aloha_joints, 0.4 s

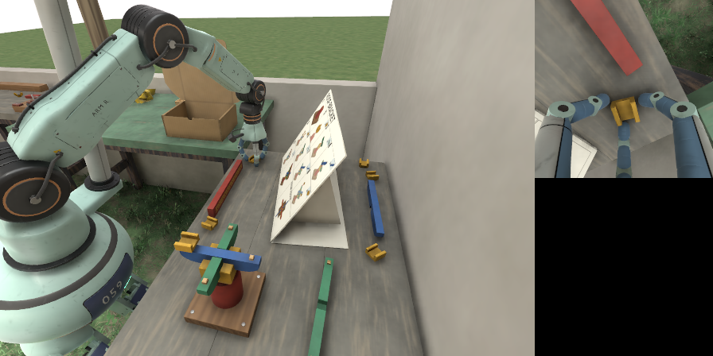R joints -63 46 79 -12 51 -45, 241 536 17, 0 0 -100, -42 91 0, 47, tips 0 -31 146, 27 16 146, -27 16 146. Torso joints 204. Base. Camera 513 -277 527, -22 79 -57, 97 25 -3
[-1.104, 0.796, 1.379, -0.207, 0.895, -0.781, 0.33, 0.000, -0.031, 0.146, 0.027, 0.016, 0.146, -0.027, 0.016, 0.146, 0.204, 0.000, 0.000, 0.000]

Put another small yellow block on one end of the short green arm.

[-1.104, 0.796, 1.378, -0.207, 0.896, -0.781, 0.14, 0.000, -0.025, 0.146, 0.022, 0.012, 0.147, -0.022, 0.013, 0.147, 0.204, 0.000, 0.000, 0.000]
